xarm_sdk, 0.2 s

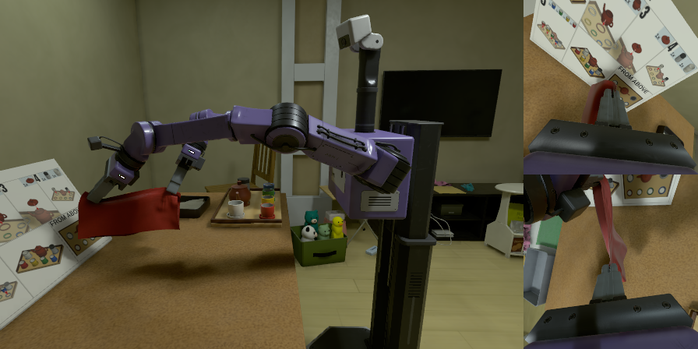R 633 210 193, 38 43 -82, 37 -88 -29, 2. L 806 286 196, 71 3 -70, 37 -86 34, 2. Base. Camera 361 989 410, 3 -97 -22, -100 -3 -1
right.set_servo_cartesian([632.9, 209.8, 193.3, -160.5, -29.4, 13.1])
right.set_gripper_position(18)
left.set_servo_cartesian([805.8, 286.0, 195.7, 154.1, -38.9, 40.1])
left.set_gripper_position(18)
base.move(0.0, 0.0, 0.0)

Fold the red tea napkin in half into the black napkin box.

right.set_servo_cartesian([631.8, 208.1, 193.1, -160.6, -29.4, 13.1])
right.set_gripper_position(24)
left.set_servo_cartesian([806.7, 284.6, 195.7, 154.0, -38.9, 40.2])
left.set_gripper_position(22)
base.move(0.0, 0.0, -6.2)
